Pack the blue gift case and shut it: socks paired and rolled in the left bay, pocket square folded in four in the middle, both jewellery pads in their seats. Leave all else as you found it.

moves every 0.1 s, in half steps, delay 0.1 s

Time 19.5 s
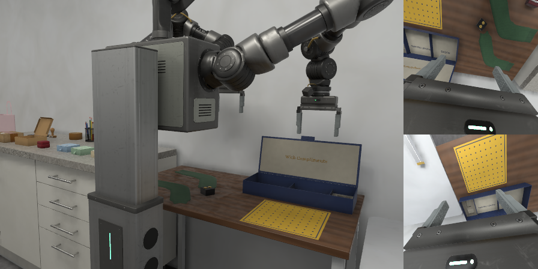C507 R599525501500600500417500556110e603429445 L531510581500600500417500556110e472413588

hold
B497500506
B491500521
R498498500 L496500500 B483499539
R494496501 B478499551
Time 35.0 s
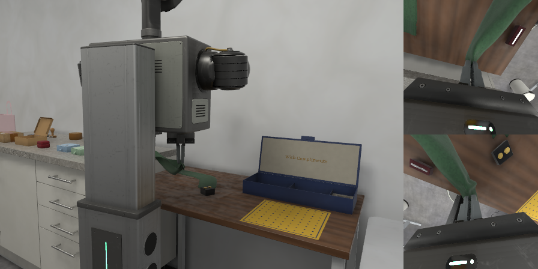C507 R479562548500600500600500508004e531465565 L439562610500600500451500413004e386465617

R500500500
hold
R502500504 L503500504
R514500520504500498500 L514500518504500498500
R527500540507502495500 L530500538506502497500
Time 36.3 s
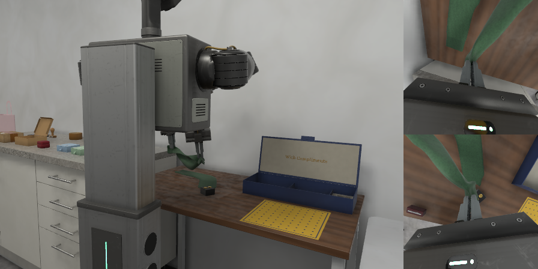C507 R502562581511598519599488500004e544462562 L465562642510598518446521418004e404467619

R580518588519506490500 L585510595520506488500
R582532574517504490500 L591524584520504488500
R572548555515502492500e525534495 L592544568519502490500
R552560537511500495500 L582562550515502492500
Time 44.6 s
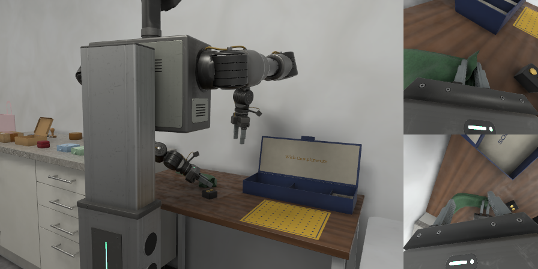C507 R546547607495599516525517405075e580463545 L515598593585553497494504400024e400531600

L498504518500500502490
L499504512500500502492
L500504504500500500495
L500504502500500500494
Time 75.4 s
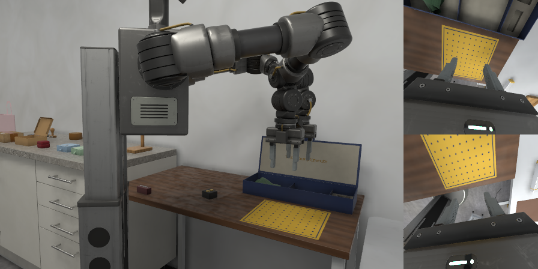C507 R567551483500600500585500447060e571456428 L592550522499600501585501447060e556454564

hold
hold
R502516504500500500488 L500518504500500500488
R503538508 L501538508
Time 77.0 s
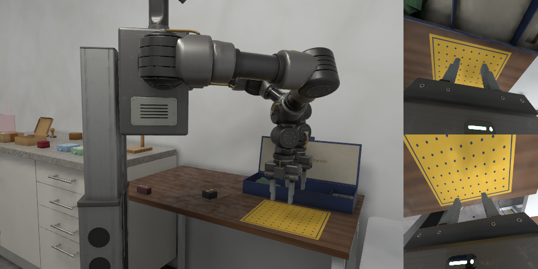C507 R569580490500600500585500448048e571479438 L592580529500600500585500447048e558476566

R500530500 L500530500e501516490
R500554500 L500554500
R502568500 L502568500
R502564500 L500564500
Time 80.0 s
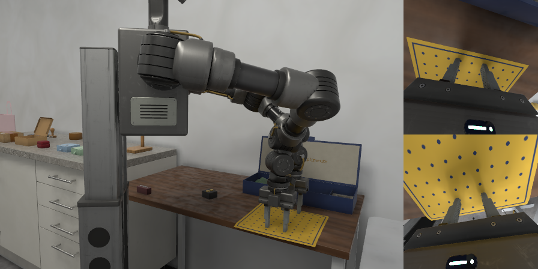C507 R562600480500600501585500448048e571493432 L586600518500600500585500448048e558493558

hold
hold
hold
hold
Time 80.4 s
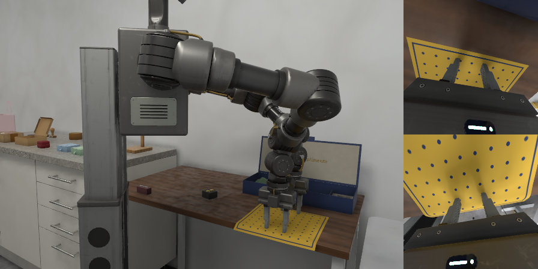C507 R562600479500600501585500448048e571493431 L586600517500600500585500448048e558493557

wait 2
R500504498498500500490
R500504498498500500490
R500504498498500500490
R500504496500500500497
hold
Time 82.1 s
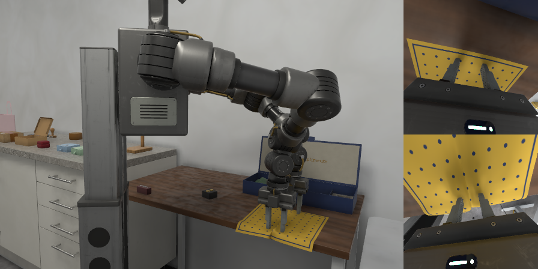C507 R562600479500600500585500448035e571493431 L586600517500600500585500448048e558493557

R500506498500500500490
R500506498500502500490
R500506498498502500492
R500506498498500500492
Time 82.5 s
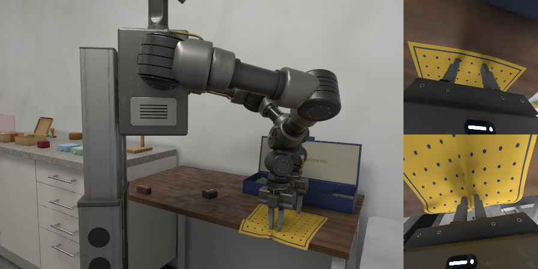C507 R562600479500600500585500448016e571493431 L586600517500600500585500448048e558493557

hold
R502506498500500500495
hold
hold
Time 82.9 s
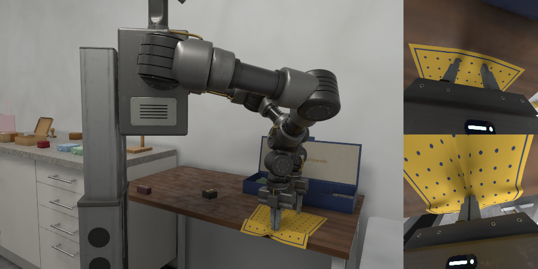C507 R562600479500600500585500448002e571493431 L586600517500600500585500448048e558493557

hold
L500504500
hold
L500504500500500500490
L500504500500500500490
L500504500500500500490
L500504500500500500490
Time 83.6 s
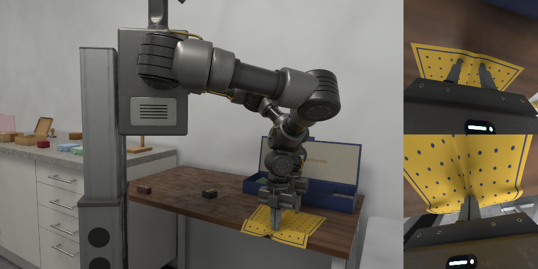C507 R562600479500600500585500448002e571493431 L585600517500600500585500448039e558493557

L500504500500500500490
L500504500500500500490
L502504500500500500490
L502504500500500502490
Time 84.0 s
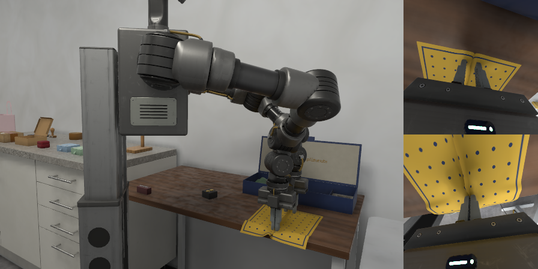C507 R562600479500600500585500448002e571493431 L585600517500600500585500448019e558493557

L502504500500500502491
L500504500500500500494
L500504500500500500495
hold
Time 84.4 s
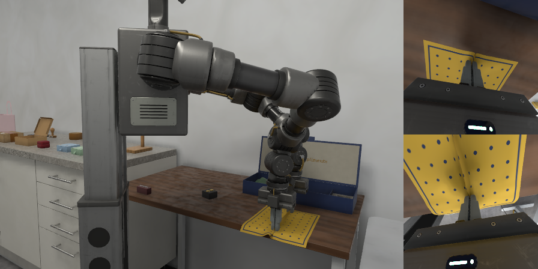C507 R562600479500600500585500448002e571493431 L586600517500600500585500448002e558493557

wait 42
R504490500 L504488502
R510472503 L507470507
R515444508 L515442510
R519422512 L516424514
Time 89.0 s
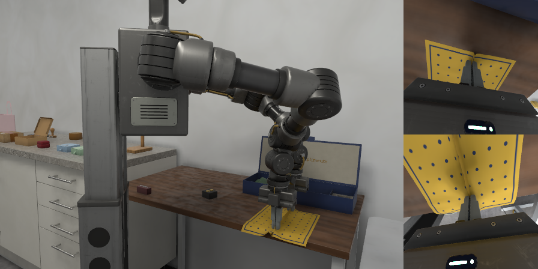C507 R563598479500600500585500448002e571491431 L586598518500600500585500448002e558491558

R525412513 L525414513
R533414508 L533416510e503436504
R549428498 L549426498
R564438488e502444484 L564436490500500500500
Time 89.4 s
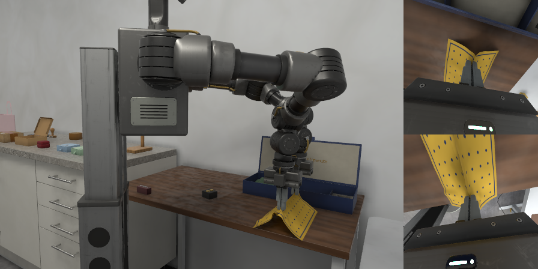C507 R567582481500600500585500448002e573479430 L591582520500600500585500448002e559480561

R575450481 L575450481
R575462477 L575462479
R561474479 L561474479
R544480485 L546478485
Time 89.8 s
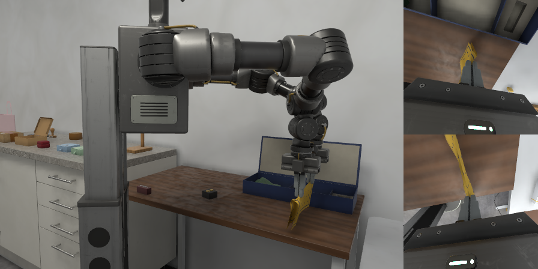C507 R581571478500600500585500448002e573470427 L605571517500600500585500448002e560474550

R523488493 L523488493
L508496499
hold
hold
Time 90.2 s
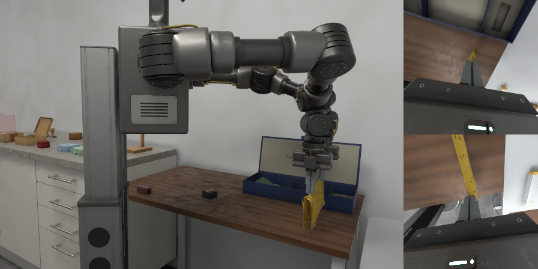C507 R587568476500600500585500448002e573468425 L611568515500600500585500448002e560475542

hold
hold
hold
hold
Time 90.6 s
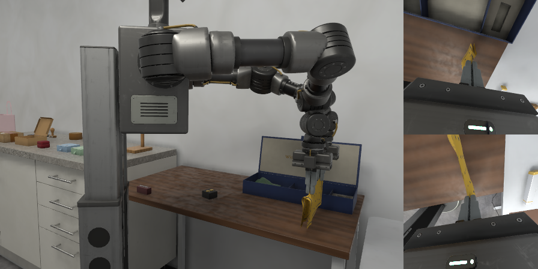C507 R587568476500600500585500448002e573468425 L611568515500600500585500448002e560475542

hold
hold
hold
hold
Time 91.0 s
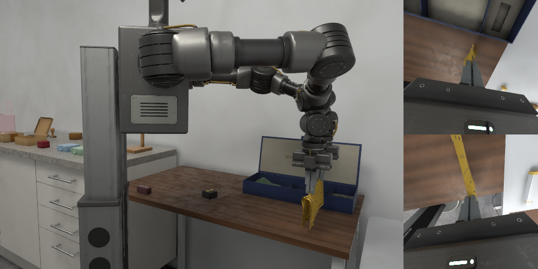C507 R587568476500600500585500448002e573468425 L611568515500600500585500448002e560475542

R500500500
hold
hold
hold
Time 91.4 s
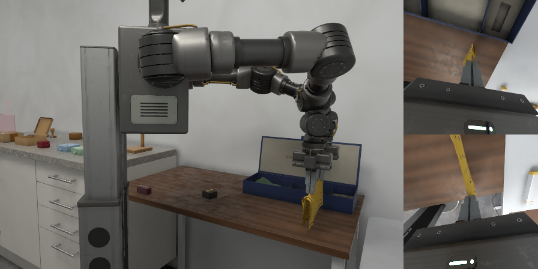C507 R587569476500600500585500448002e573468425 L611568515500600500585500448002e560475542

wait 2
R491510507498500498500 L491510507498500498500
R478522513497500496500 L480524514497500496500
R463540524495500491500 L465542524495500491500
R452552532493500489500 L452554530493500489500
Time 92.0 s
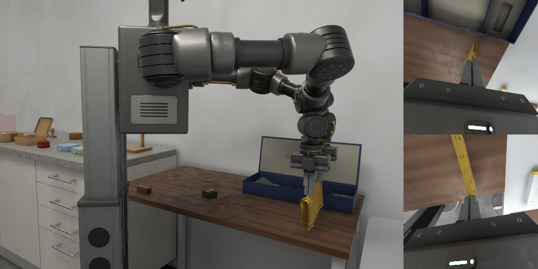C507 R585571477501600499585498448002e573469427 L609571516501600499585498448002e560475547

R447560536492500487500 L446560534492502487500
R446560534492500487500 L446560532492502487500
R448560532494500487500 L448558530492500487500
R448560530494500487500 L450558528491500489500
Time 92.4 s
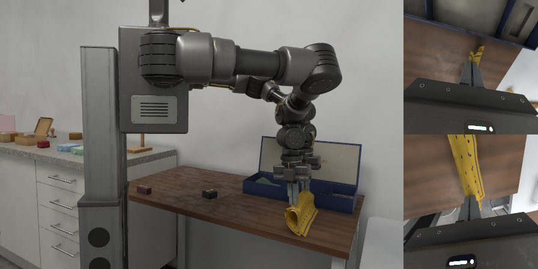C507 R576582484510599494585489448002e571478438 L599582522510599494584489448002e558480566

R454554529493500489500 L452554528493500489500
R456546527493500489500 L456546527493500489500e480528552
R459538525495500489500e474546549 L459540525495500491500
R463532524495500491500e476550535 L463534524495500493500
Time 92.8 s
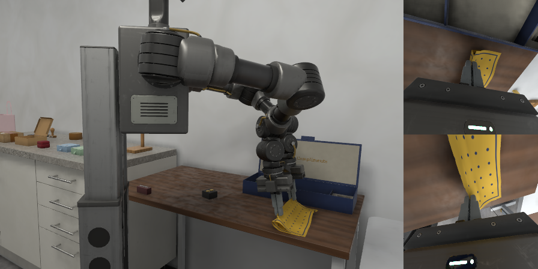C507 R566593489517598489583480449002e567488451 L590593528518598489583479449002e554488579

R472524517497500494500 L470524516497500496500
R478516511498500496520 L480516512497500496520
R489508507498500498500 L489506507
R496500502
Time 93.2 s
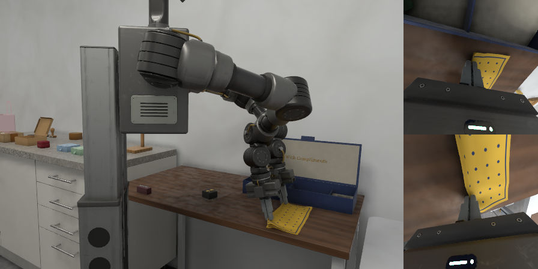C507 R560598493522597487582475449002e562495457 L584598531521597487582475449002e550491586

R500496500 L500496498
R500492498 L500494498
R498476500 L498482500500498500500
R496454502 L496466503500496500500
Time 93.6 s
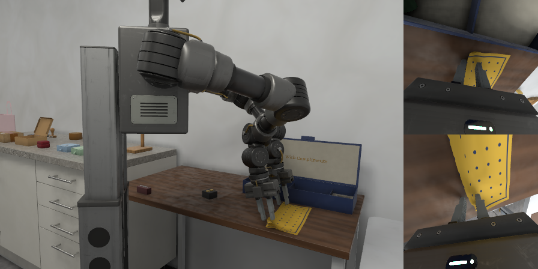C507 R559598493522597486582474449022e562495458 L583598532522597486582474449022e550491587

R492420503502504500500e512438501 L494442503500494502500
R489396493504514500538e514400504 L494424501500486504522
R490394465510542499500e521384480 L499416488497468508500
R492410433514570500500e527394447 L507422475494446513500e509470491
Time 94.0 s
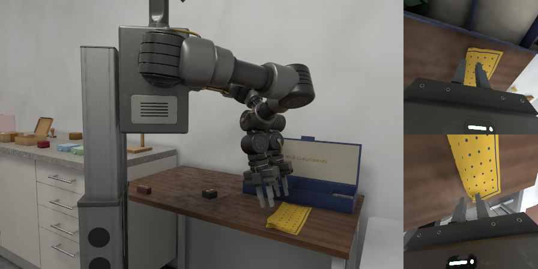C507 R558584493522597487580475446022e564483458 L582588533522597487585475454022e550484589

R493432408520590500500e531422413 L520434454494422519500e527464445
R495452397522600499500e531446391 L526450439493404523500
R497462395522606499500 L519466428495394524500
R496466397520606500500 L501486426497392524500
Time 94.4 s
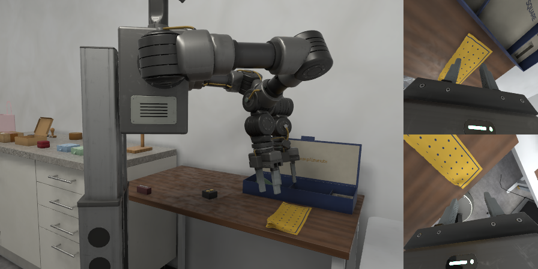C507 R556569478516598489539483409060e570466443 L585574525516598492599484501044e554477581

R496466403518604502500 L483504423500392520500
R495466407516604504500 L473516426502396518500e518526403
R495466409514604504500 L473518438502418514500e512512421
R495466409511606505500 L481514455503442510500e505506446
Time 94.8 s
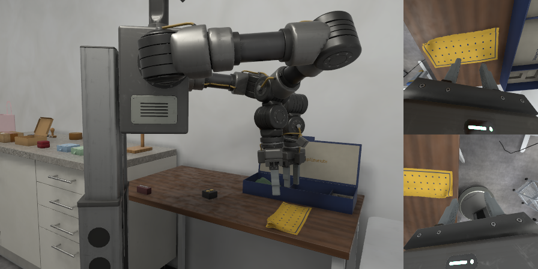C507 R556562458509599493468496405060e573462416 L583574510504600498573498568044e558481563

R495468411511604505500 L491506479502468504500
R496470417509598505500e465476377
R496476435507578505500 L500500502
R497482457505554505500
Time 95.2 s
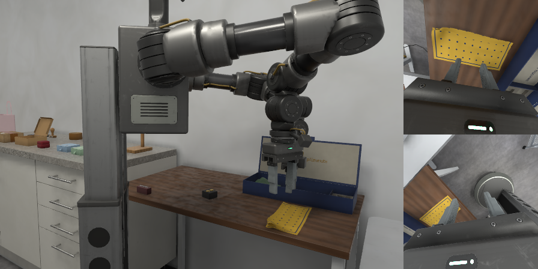C507 R555556440502600498414501449060e568458390 L581576504500600500552500585044e559483555

R499490478502528502500
hold
hold
hold
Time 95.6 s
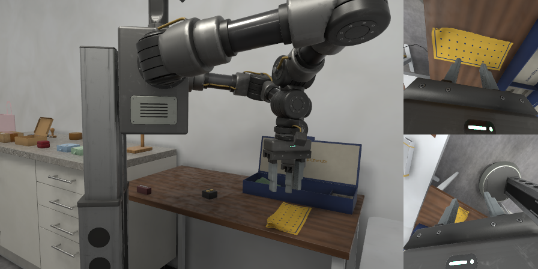C507 R555553434500600500404500473060e564456381 L581576504500600500552500585044e559483555

R500500502500500500500
R500500500 L500502500
L500516500
L500534502
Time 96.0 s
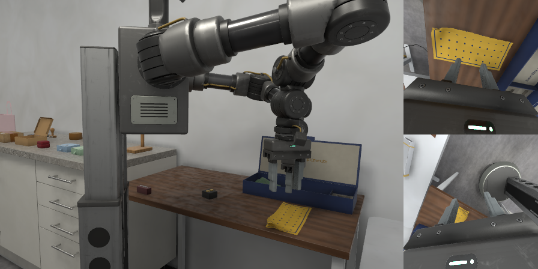C507 R555553434500600500404500473060e564456381 L581576504500600500552500585044e559483555

L502560502500502500500
L503578504
L502578502500502500500
L500568502
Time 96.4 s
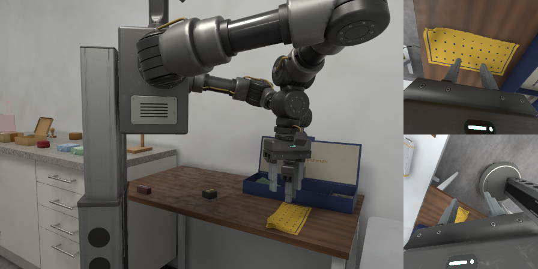C507 R555553434500600500404500473060e564456381 L581586505500600500553500585044e558490554

L500552500e494528485
L500542500
L500528500
L500520500
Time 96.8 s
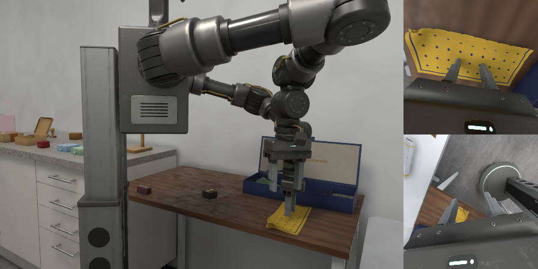C507 R555553434500600500404500473060e564456381 L581598505500600500553500585044e557497551

L502508500
L500504500
hold
hold
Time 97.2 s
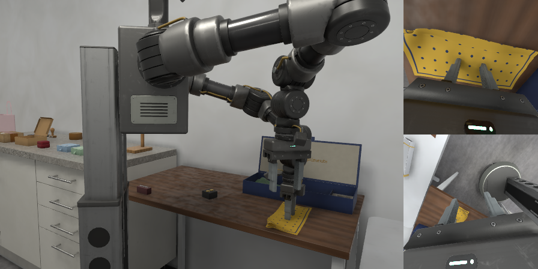C507 R555553434500600500404500473060e564456381 L581600505500600500553500585044e556499550

L498502502500500500490
L496502503500500500490
L496502503500500500490
L498502502500500500490
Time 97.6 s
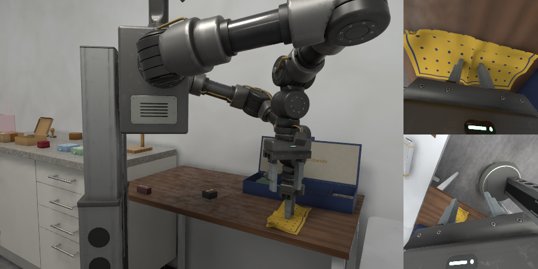C507 R555553434500600500404500473060e564456381 L581600505500600500554500584034e556499551

L498502500500500502490
L500502500500500502490
L500502500500500500490
L500502500500500500493
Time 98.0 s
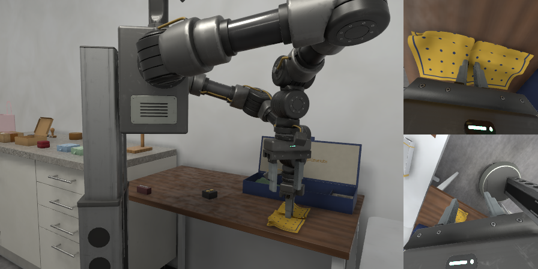C507 R555553434500600500404500473060e564456381 L581600505500600500554500584014e556499551

L498502500500500500493
hold
L498502500500500500495
hold
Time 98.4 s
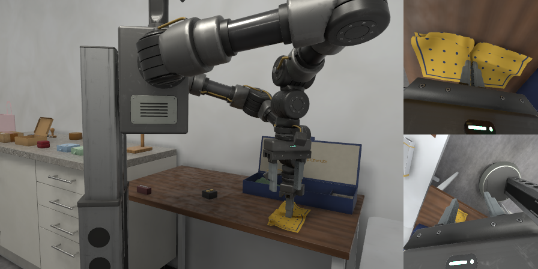C507 R555553434500600500404500473060e564456381 L581600505500600500554500584002e556499551

hold
hold
L500486500
L500468500
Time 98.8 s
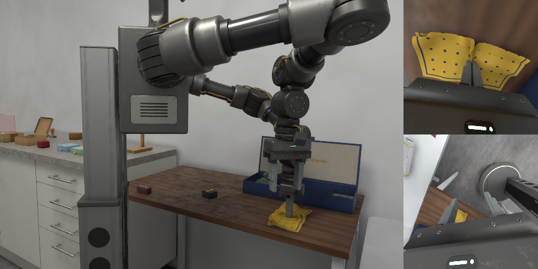C507 R555553434500600500404500473060e564456381 L581600505500600500554500584002e556499551

L502440500
L500422500
L500410498
L500408498e508434515
